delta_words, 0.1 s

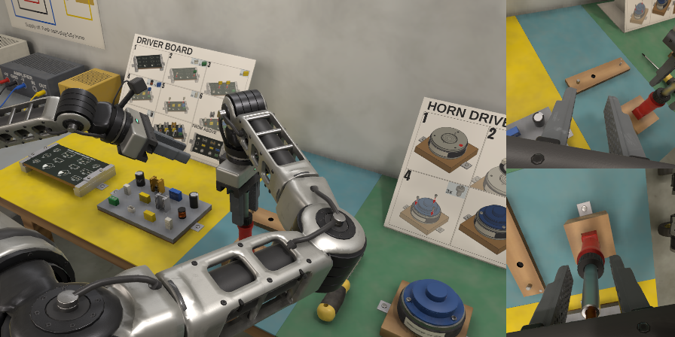R -11 542 678, 0 100 0, -53 0 -85, 40. L -139 475 780, 78 56 27, 33 0 -95, 31. Base. Camera 691, 0 55 84, 100 -1 0

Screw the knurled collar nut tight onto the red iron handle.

R up 4 tipaway 0
